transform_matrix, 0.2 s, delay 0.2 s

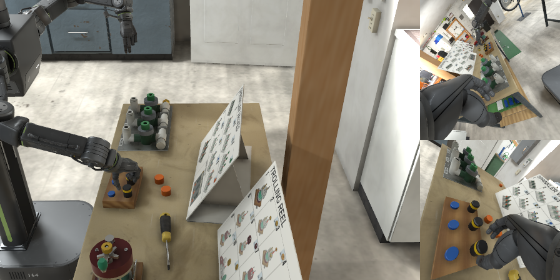R 521 -485 83, 0 0 -100, 69 72 0, 44, tips 13 11 105, 20 69 106, 6 67 106, -8 34 55, -18 33 50. L 443 280 203, 1 0 -100, -26 97 0, 31, tips 13 -17 105, 20 -61 105, 6 -61 105, -9 -34 55, -18 -32 50. Base. Camera 745 -1588 995, 3 82 -56, 100 -3 1
right matrix: -0.719 0.695 -0.004 0.521 0.695 0.719 0.000 -0.485 0.003 -0.003 -1.000 0.083; gripper: 0.044; thumb: 0.013 0.011 0.105; index: 0.020 0.069 0.106; middle: 0.006 0.067 0.106; ring: -0.008 0.034 0.055; little: -0.018 0.033 0.050
left matrix: -0.966 -0.258 0.006 0.443 -0.258 0.966 0.001 0.280 -0.006 -0.001 -1.000 0.203; gripper: 0.031; thumb: 0.013 -0.017 0.105; index: 0.020 -0.061 0.105; middle: 0.006 -0.061 0.105; ring: -0.009 -0.034 0.055; little: -0.018 -0.032 0.050
base: 0.000 0.000 0.000

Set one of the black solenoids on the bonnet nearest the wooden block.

right matrix: -0.719 0.695 -0.004 0.521 0.695 0.719 0.000 -0.485 0.003 -0.003 -1.000 0.072; gripper: 0.039; thumb: 0.013 0.013 0.105; index: 0.020 0.066 0.106; middle: 0.005 0.066 0.105; ring: -0.008 0.034 0.056; little: -0.018 0.033 0.049
left matrix: -0.966 -0.258 0.006 0.443 -0.258 0.966 0.001 0.280 -0.006 0.000 -1.000 0.203; middle: 0.005 -0.061 0.105
